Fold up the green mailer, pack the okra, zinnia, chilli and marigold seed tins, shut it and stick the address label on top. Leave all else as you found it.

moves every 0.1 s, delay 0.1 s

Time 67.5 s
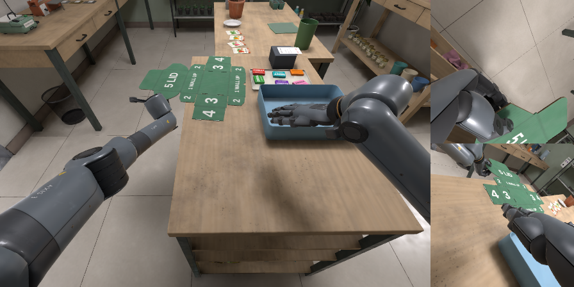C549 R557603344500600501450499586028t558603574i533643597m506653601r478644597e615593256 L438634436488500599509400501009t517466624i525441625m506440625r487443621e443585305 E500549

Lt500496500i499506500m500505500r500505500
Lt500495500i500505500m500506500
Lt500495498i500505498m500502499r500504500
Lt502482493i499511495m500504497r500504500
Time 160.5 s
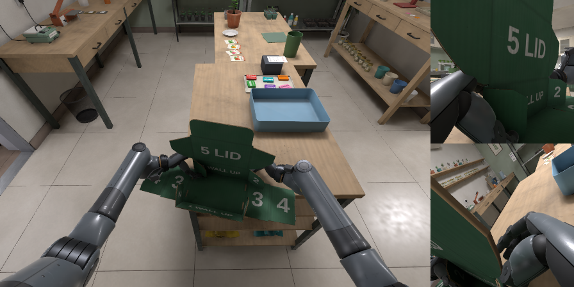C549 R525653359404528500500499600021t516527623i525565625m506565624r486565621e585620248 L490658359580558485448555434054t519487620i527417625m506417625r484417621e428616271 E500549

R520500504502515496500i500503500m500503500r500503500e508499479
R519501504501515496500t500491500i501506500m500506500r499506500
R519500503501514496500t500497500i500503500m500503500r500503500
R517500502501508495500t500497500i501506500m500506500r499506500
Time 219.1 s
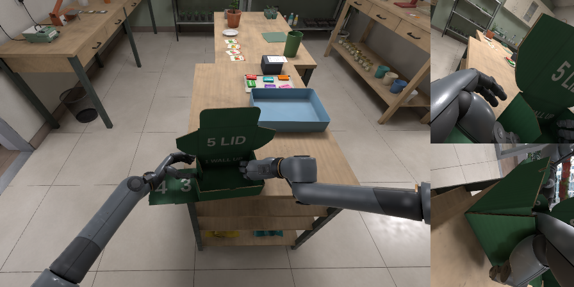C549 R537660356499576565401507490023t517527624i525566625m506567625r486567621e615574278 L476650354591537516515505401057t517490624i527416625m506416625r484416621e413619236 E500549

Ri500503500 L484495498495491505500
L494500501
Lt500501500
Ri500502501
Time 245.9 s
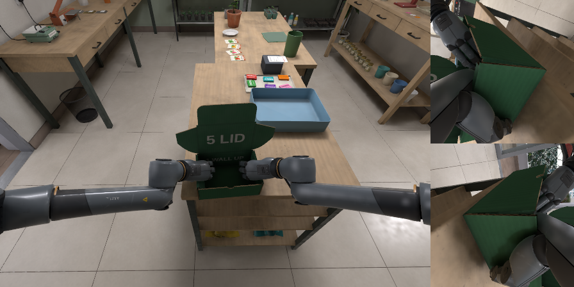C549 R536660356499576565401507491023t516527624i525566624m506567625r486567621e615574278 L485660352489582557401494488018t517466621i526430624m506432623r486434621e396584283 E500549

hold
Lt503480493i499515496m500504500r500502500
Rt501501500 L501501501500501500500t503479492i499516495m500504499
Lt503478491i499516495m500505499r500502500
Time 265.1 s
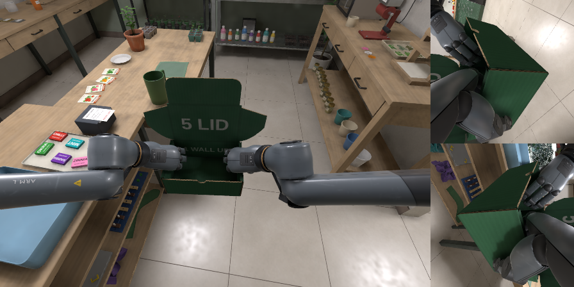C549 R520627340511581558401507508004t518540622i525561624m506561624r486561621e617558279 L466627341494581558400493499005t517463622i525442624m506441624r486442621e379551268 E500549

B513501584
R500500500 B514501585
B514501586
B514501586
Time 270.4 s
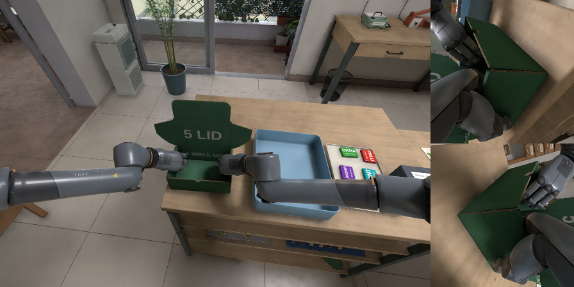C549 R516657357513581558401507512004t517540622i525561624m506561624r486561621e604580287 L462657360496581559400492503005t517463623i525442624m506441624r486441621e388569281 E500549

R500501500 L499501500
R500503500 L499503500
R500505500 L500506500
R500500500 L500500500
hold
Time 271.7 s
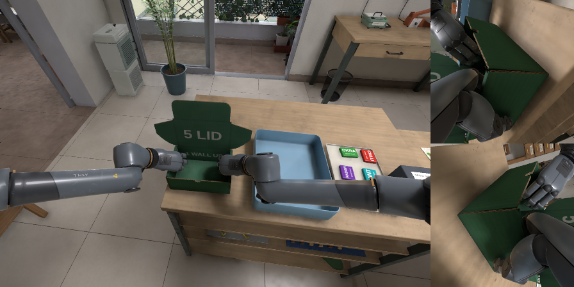C549 R516657356513581558401507513005t517539622i525561624m506561624r486561622e604581287 L462657360496581559400493503005t517464623i525442624m506441624r486441621e388569281 E500549

R499498499500501500500t500499500i500501500m500501500 Lt500501500i500498500m500498500r500498500
R499495499499501500500t500501500i500499500m500499500 Lt501502500i500498500m500497500r500497500
R500481498495499502500t500501500i500500499m500500499 Li500497500r500497500
R501466497492498505500t500499500i500502500m500502500r500502500 Lt501502500i500498500
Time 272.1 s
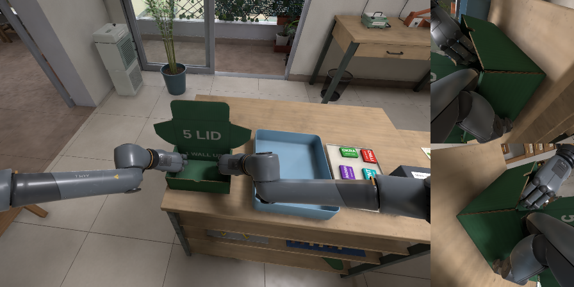C549 R516655355514582556401507514008t517537623i525562624m506562624r486562622e604580287 L462658360495581559400492503010t517466623i525439624m506439624r486439621e388570280 E500549

R503459496489497506500t500488500i501509500m500509500r499509500
R507462494488497506500t500492500i500504501m500504501r500503499 Lt500501500
R516471490488499505500t500489500i501507500m500507500r499506499 Lr500499500
R524480485487501504500t500495500i500503500m500502500r500502500 Lt499502500m500499500
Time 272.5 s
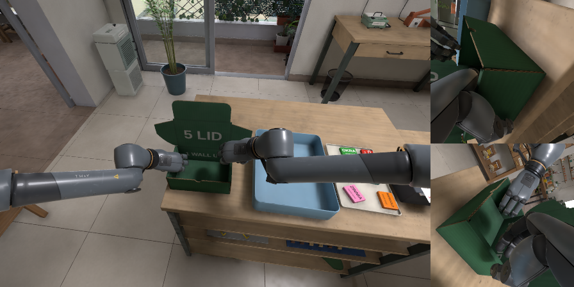C549 R519638352504591541400500510023t517528623i525568624m506568624r486568621e610557289 L462658360495581559400492503013t517468623i525438624m506437624r486437621e388570281 E500549

R531486482487502504500t500491500i501509500m500508500r499507500 Li500499500
R536490482488502504500t500487501i501513501m500511501r499511500 L500499499
R544494487491501502500t500484501i501515501m500514501r499512500
R549497491496499500500i501509500m500510500r499511500e513478475
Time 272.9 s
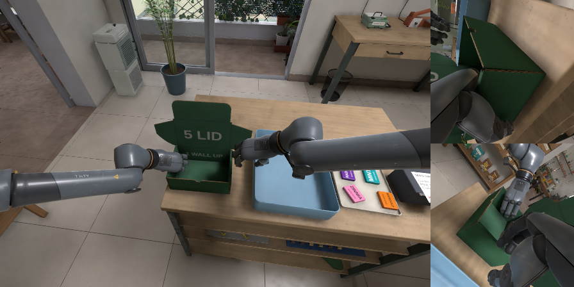C549 R531634345500596527401496512044t517518623i526579625m506577625r485577621e613542285 L462658360495581559400492503016t517469623i525437624m506437624r486436621e388570281 E500549

R553500492498497499500
R560502492498495499500r500503500
R564501492498495500500
R564501492498495500500
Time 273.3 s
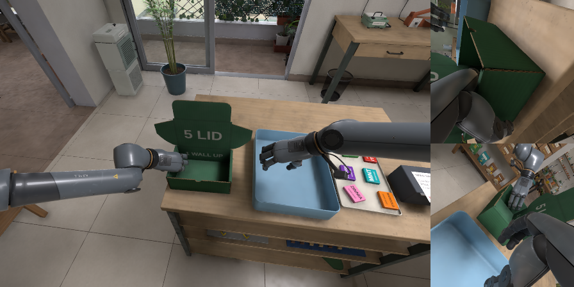C549 R558633341498597524400496507060t517509624i527585625m506585625r484585621e622538269 L462658360495581559400492503016t516469623i525437624m506437624r486436621e388570280 E500549

R564501493498495499500
R565501493498495499500e505497483
R564502493498496499500e503497489
R565501493499496499500
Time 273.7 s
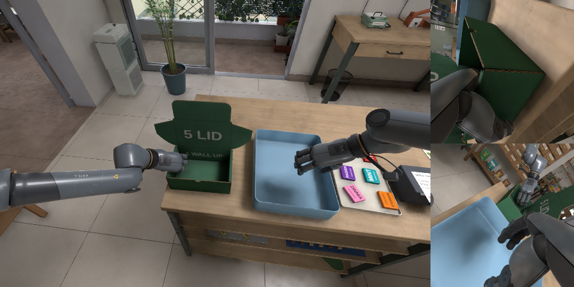C549 R585634338497597523400497500060t517509624i527585625m506585625r484585621e625537260 L462658360495581559400492503016t516469623i525437624m506437624r486436621e388570280 E500549

R566503492498496499500
R563505493498495500500
R560515493499495500500
R556527494499496499500
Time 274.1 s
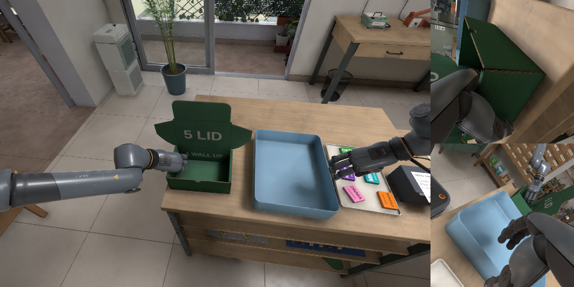C549 R609635335495598521400497494060t517509624i527585625m506585625r484585621e625539259 L462658360495581559400492503016t516469623i525437624m506437624r486436621e388570281 E500549

R540525496499497499500e497518517
R518512498e497506510
Re499500503
hold
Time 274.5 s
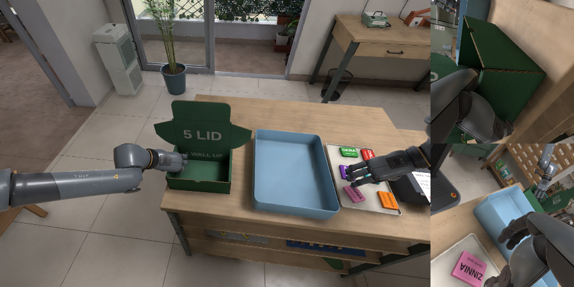C549 R622643334495598520401497490060t517509624i527585625m506585625r484585621e624545264 L462658360495581559400492503016t516469623i525437624m506437624r486436621e387570280 E500549

hold
hold
R501501501 L501500501
R501501502 L502500501
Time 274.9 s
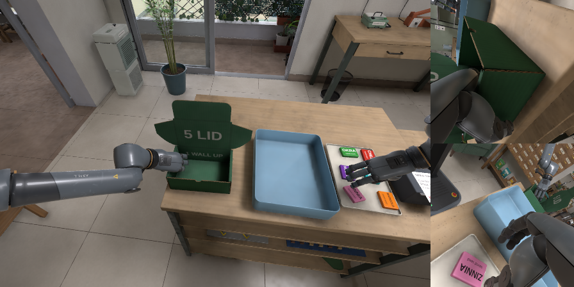C549 R622643334495598520400497490060t517509624i527585625m506585625r484585621e624545265 L462658360495581559400492503016t516469623i525437624m506437624r486436621e388570280 E500549

L501500501
hold
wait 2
Rm500499500
Rt500495500i501506501m500489498r501494499
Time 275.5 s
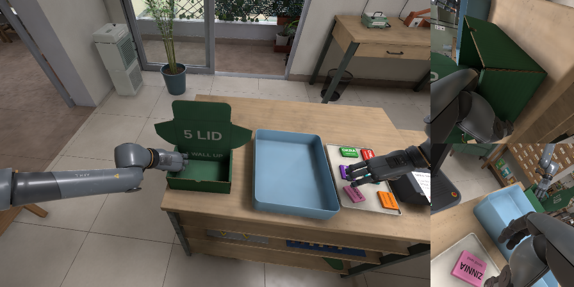C549 R622643334495598520400497491060t517509624i527585625m506585625r484585621e624545265 L462658361495581559400492503016t516469623i525437624m506437624r486436621e388570281 E500549

Rt500487500i501512501m500468480r502473489
Rt500482499i502518500m500462462r503457466
Rt500483498i501512499m500472456r502464452
Ri501509498r501482461
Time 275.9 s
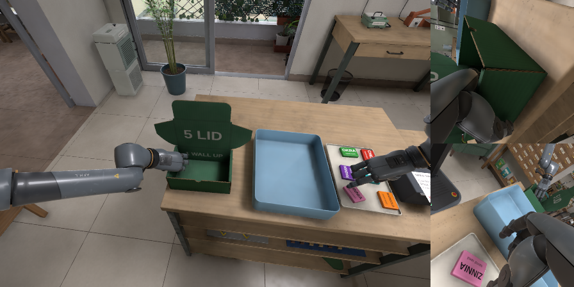C549 R622643334495598520400497491064t517494624i528600625m506549597r487549600e624545265 L462658361495581559400492503016t516469623i525437624m506437624r486436621e388570281 E500549

Rr500496480
Rm500499495r500499493
Rm500500498r500500495
R500501500t500502501i500497501
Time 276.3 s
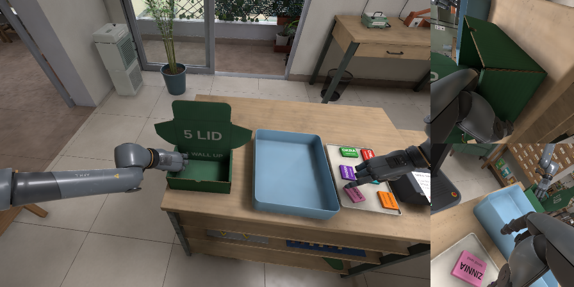C549 R622643334495598520400497491071t517487622i529606624m506544576r487539570e624545265 L462658361495581559400492503016t516469623i525437624m506437624r486436621e388570281 E500549

R501504499
R501506499t500504501i500495501
R500506500
R500506500t500505501i500497501
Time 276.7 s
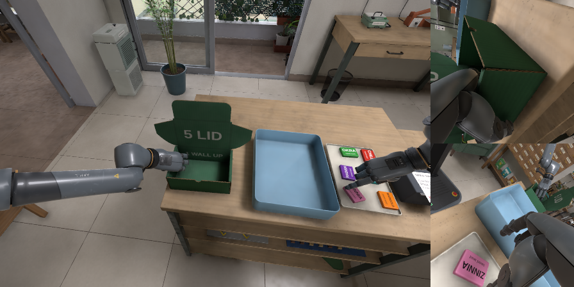C549 R623645334495598520400497490066t517490623i529601625m506544575r487540567e624546266 L462658361495581559400492503016t516469623i525437624m506437624r486436621e388570281 E500549

R500506499t500509502i500494502m500500499r500500499
R500506499t500504500i500497500m500500499r500501500
R500506500t500503501i500498501
R500506500t500505501i500496501m500500498r500500499
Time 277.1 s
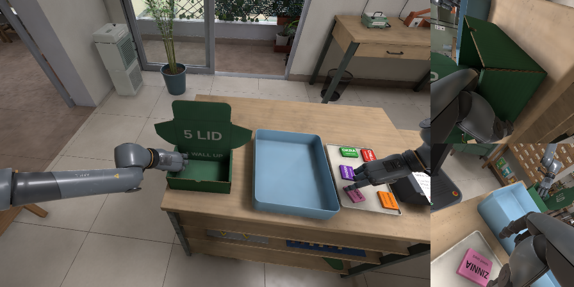C549 R623648334495598520400497491056t517497624i528596626m506544574r487540566e624547266 L462658361495581559400492503016t516469623i525437624m506437624r486436621e388570281 E500549

R500506499t500503499i500498499m500500501r500499500
R501506499t499502499i499492499m500500501e500505498
R501506499500501500500t500500499i500496498r500500501e501506499
R501506499t500504500i500495499e501506499
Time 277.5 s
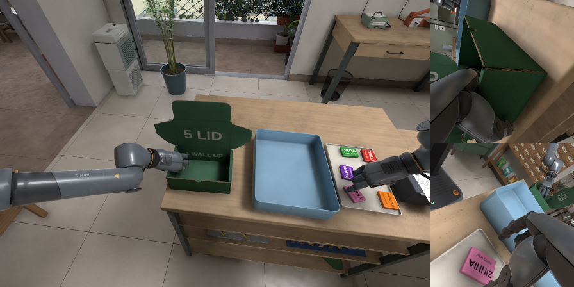C549 R623651333495598520400497491050t517500624i527590625m506544575r487540566e624550267 L462658361495581559400492503016t516469623i525437624m506437624r486436621e388570281 E500549

R500506500t500505500
R500507499i500496500
R500506500t500504500i500497500
R500506499t500504500i500496500e500506498
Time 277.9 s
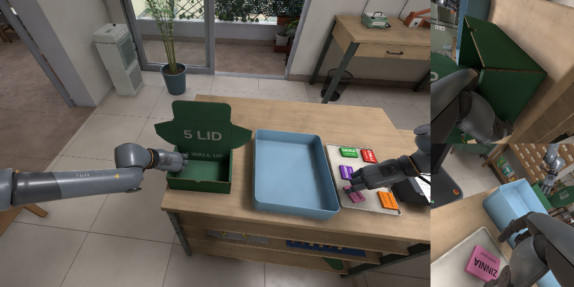C549 R623653333495598520400497491044t517505624i527586625m506544575r487540567e624552267 L462658361495581559400492503016t516469623i525437624m506437624r486436621e388570281 E500549

R500507499t500504500i500496500e501508496
R500510499t500503500e500509498
R500515500t500503500e499515500
R500515500t500501500i500497500e499515500
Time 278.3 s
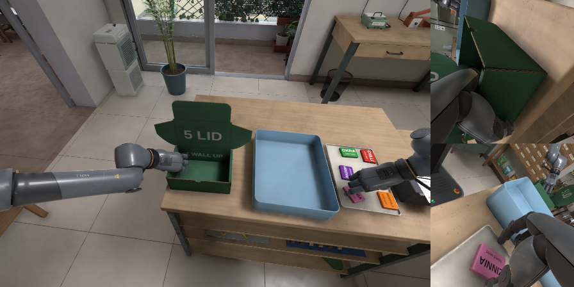C549 R623658333495598520400497491038t517509624i527582625m506544575r487540567e624557267 L462658361495581559400492503016t516469623i525437624m506437624r486436621e388570281 E500549

R500509500t500506500i499492499m500500498r500500498e499507500
Rt500498500i500499500m500499500r500500499e499499501
Rt499500500i500502500m500500501r500500501
Rt500503500i500497500m500500501r500500501
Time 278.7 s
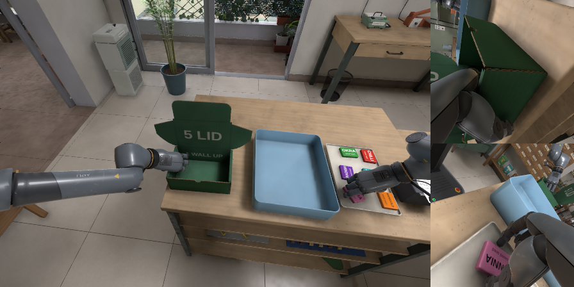C549 R623660333496598520400497491035t517510624i526579625m506543575r487540566e623559267 L462658361495581559400492503016t516469623i525437624m506437624r486436621e388570281 E500549

Rt500510500
Rt500511500
Rt500509500i500495500
Rt501500500i500497500
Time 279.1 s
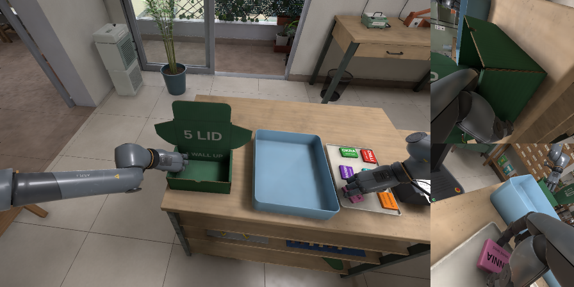C549 R623660333496598520400497491026t516517624i526576625m506544575r487540567e623559267 L462658361495581559400492503016t516469623i525437624m506437624r486436621e388570281 E500549

Rt501505499i499491499m500500498r500500498
Rt502512498i499485497m500500497r500500497
Rt501515497i499485496
Rt502517497i499483496m500500497r500500497
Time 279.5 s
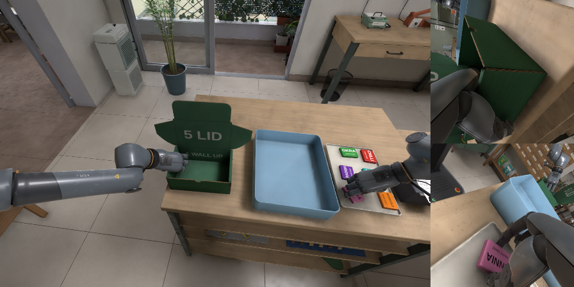C549 R623660333496598520400497491025t516517624i526573625m506544572r487540564e623559267 L462658361495581559400492503016t516469623i525437624m506437624r486436621e388570281 E500549

Rt502517497m500500497r500500497
Rm500500497
Rm500500497r500500497
hold
R500495500m500500497r500500497
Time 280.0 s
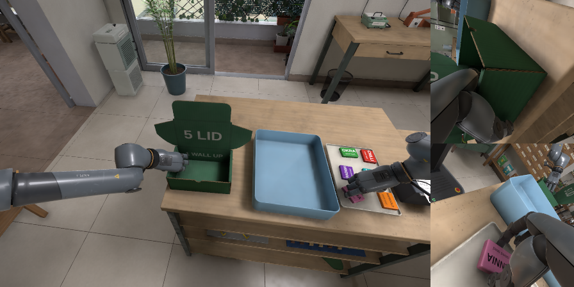C549 R623660333496598520400497491025t515517623i526573625m506544569r487540561e623559267 L462658361495581559400492503016t516469623i525437624m506437624r486436621e388570281 E500549

R500487500
R500475500m500500497r500501498
R498465500
R492461501
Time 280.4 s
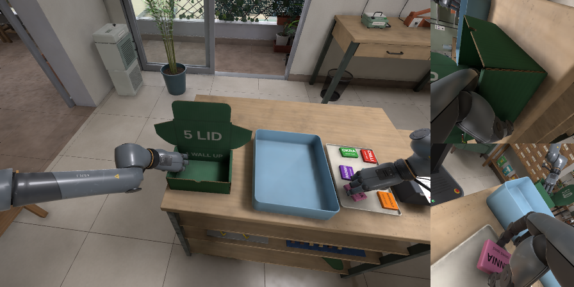C549 R623653333496598520400497491025t515517623i526573625m506544565r487541558e625553263 L462658361495581559400492503016t516469623i525437624m506437624r486436621e388570281 E500549

R484464501500501500500t504517497m500501498r500501499
R476469502500502500500
R471473503500502501500
R462479505500503501500
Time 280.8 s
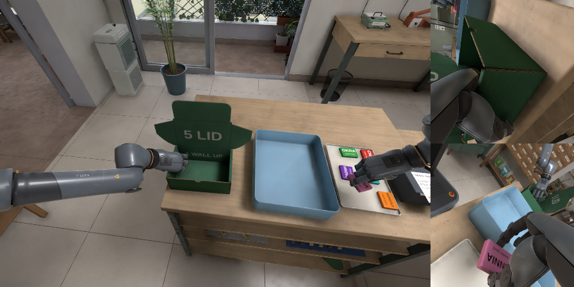C549 R617640334496598520400498493025t516517623i526573625m506545563r487542557e626545259 L462658361495581559400492503016t516469623i525437624m506437624r486436621e388570281 E500549

R451486506501504500500
R441493506501504500500
R436496506501504501500e498494504
R433497507501504501500e498499508
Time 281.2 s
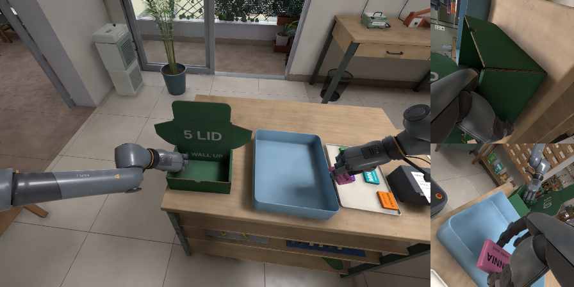C549 R597633336498598521400498498025t516517624i526573625m506545563r487542557e626541256 L462658361495581559400492503016t516469623i525437624m506437624r486436621e388570281 E500549

R433497507502504500500e498504511
R433498506501504501500e497505515
R434497506501504501500e494505522
R433498507501504500500e493508525
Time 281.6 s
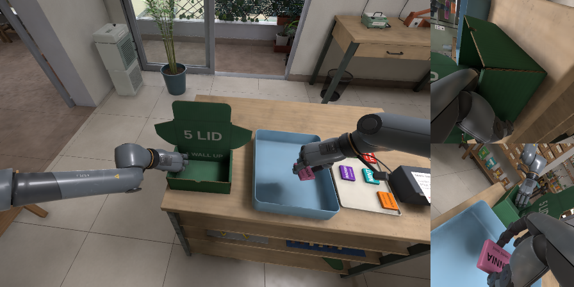C549 R569632339498597523400497504025t516517624i526573625m506545563r487542557e625542261 L462658361495581559400492503016t516469623i525437624m506437624r486436621e388570281 E500549

R433498507502505500500e490511529
R434498507502505501500
R434498506502504501500
R436499508501504500500
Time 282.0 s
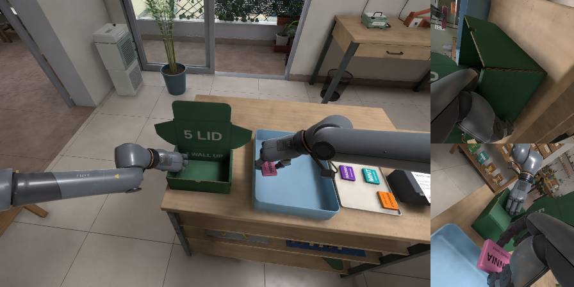C549 R536631343500597525401497511025t516517624i526573625m506545563r487542557e618548278 L462658361495581559400492503016t516469623i525437624m506437624r486436621e388570281 E500549

R439501511501505500500
R442503514501505500500
R444504515501505500500
R445505515500505500500
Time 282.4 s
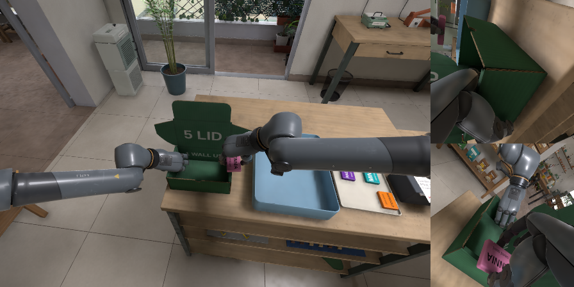C549 R510632347501597525401497517025t516517624i526573625m506545563r487542557e606561293 L462658361495581559400492503016t516469623i525437624m506437624r486436621e388570281 E500549

R448507514500505500500
R460518513501504500500
R479535511e475526508
R494548509
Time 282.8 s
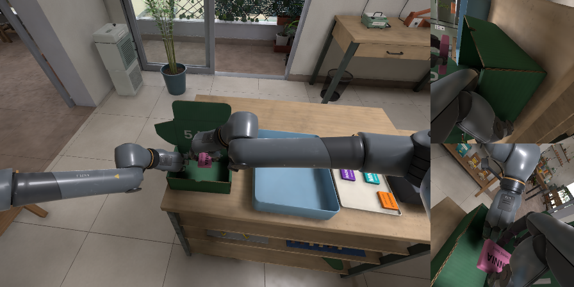C549 R491635352502597525402497522025t516517623i526573625m506545563r487542557e594569300 L462658361495581559400492503016t516469623i525437624m506437624r486436621e389570281 E500549

R502555507
R504549505
R503535503
R502519502
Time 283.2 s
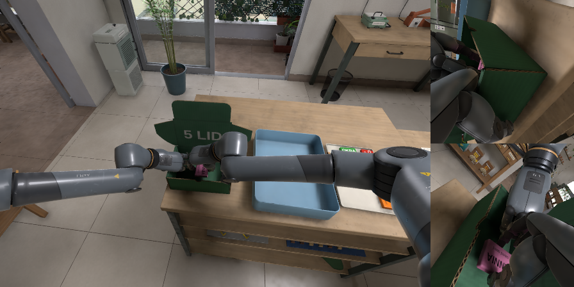C549 R489655354502597525403497522025t516517623i526573625m506545563r487542557e586580300 L462658360495581559400492503016t516469623i525437624m506437624r486436621e388570281 E500549

hold
hold
hold
Rt502508499i499492499
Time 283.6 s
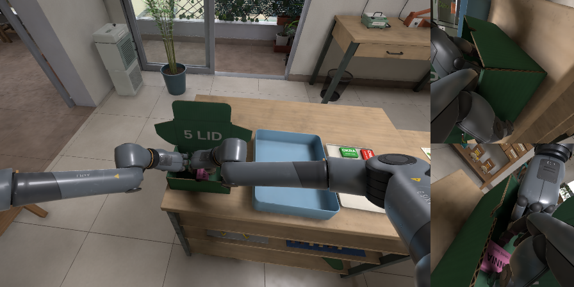C549 R489660355503597526403497523025t516517623i526573625m506545563r487542557e585583299 L462658361495581559400492503016t516469623i525437624m506437624r486436621e388570281 E500549

Rt501500500i500499500
Rt500499500i500501500
Rt500498500i500501500
Ri500502500
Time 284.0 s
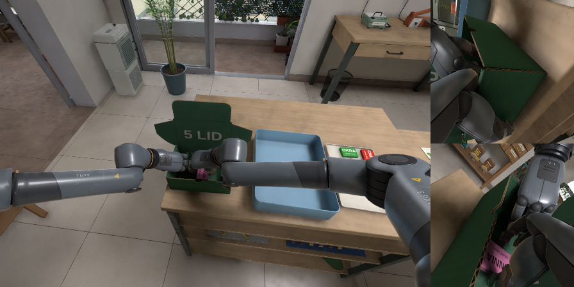C549 R490660355503597526403497523028t517516624i526575625m506545563r487542557e586583299 L462658361495581559400492503016t516469623i525437624m506437624r486436621e388570281 E500549

Rt500498500i500502500
Rt500495500i501506500m500499504r500499504
Rt500496500m500498507r500498506
Rm500498508r500498506
